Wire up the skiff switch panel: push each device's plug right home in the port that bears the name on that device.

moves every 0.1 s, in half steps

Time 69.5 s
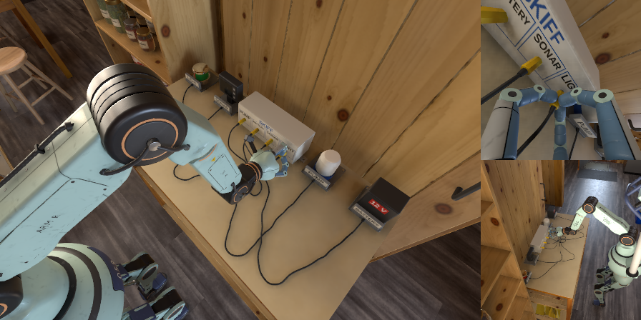C558 R536668361566538564575459448008t500486632i505502628m486507632e467562306

R509498504
hold
R509498506
hold
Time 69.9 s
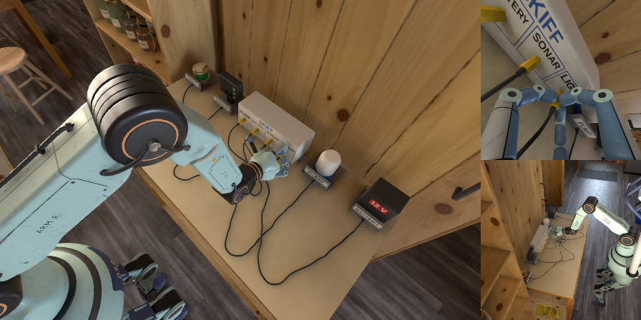C558 R536668361566538564575459448008t500485632i506502630m486507632e467562306

hold
R505498504t500507496i499500499m510494493
Rt500502499m504498498
R504500502t500499500i501500500m499500500
R503500501t500496500i503502500m497501500
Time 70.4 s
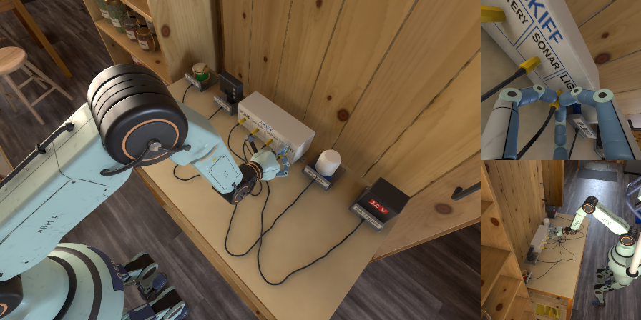C558 R536667361566538564574459448009t500485632i506502629m486507632e467562306

R500500500t500495500i505503501m495502500
R499502498t500494501i510506502m494504501
R495504496499498498500i509506502m498503500
R491506494500498496500t500499501i507505502m500501501
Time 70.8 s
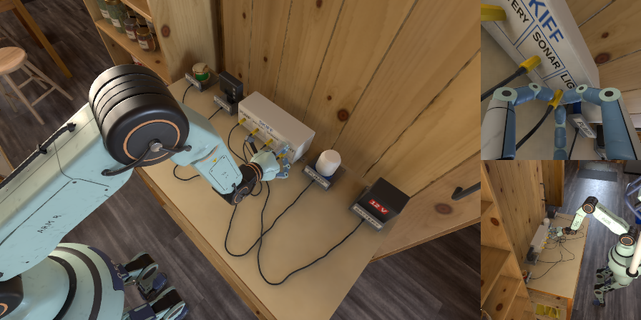C558 R536668361566538565574458448023t500479633i514507631m481510632e467563306

R490506492499498494500t500501500
R490508492499498494500t500507500i497499501m504498501
R490506492499498494500m504498500
R494506494m505498500
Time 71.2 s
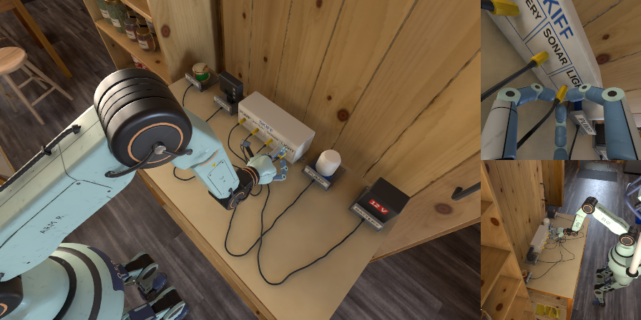C558 R534669359567535565573454450019t500483633i515509633m484509633e468564306

R498502497499500498500t500504500i496497500m505497500
Rt500504500i496497500m505497500
Rt500499500i496497500m505497500
R501500502i499500500m505497500
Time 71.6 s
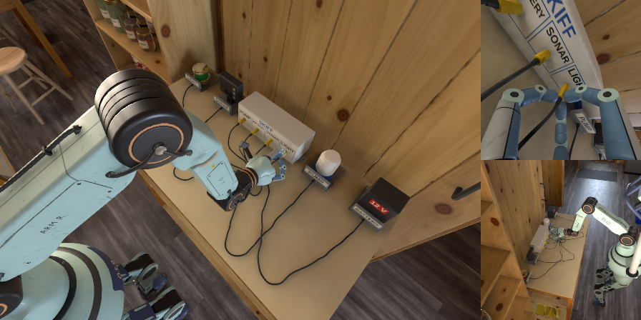C558 R533669358567535565573453450010t500486633i511506633m489506633e468564306

Ri500500499m502499499
Rt500505497i494498496m505498496
Ri494497496
hold
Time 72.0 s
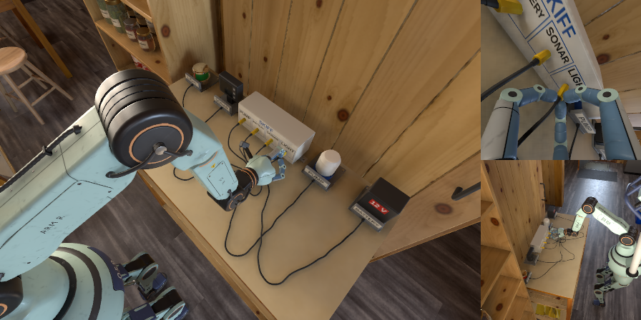C558 R534670358567535565573453450009t500486633i511506633m491505632e468564306

Rt500505498
R506498501i493496495m505497496
R510496501t500506497m506497496
R513496506i492495494m507496495
